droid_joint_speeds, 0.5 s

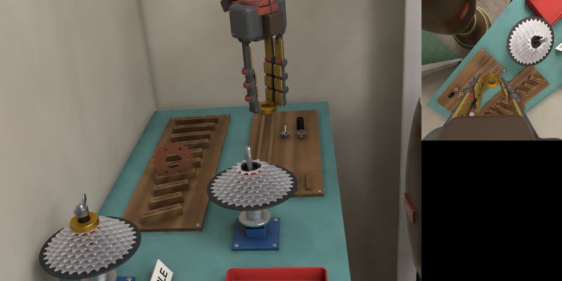R joints 15 -24 66 92 -1 46 -145, 436 -115 185, 0 -1 -100, 76 65 -1, 39. Torso joints 251. Base. Camera 445 867 577, 9 -90 -43, -99 -4 -12

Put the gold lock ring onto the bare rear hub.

[-0.52, -0.01, -0.11, -0.05, -0.01, 0.18, -0.12, 0.74, -0.004, 0.000, 0.000, 0.000]
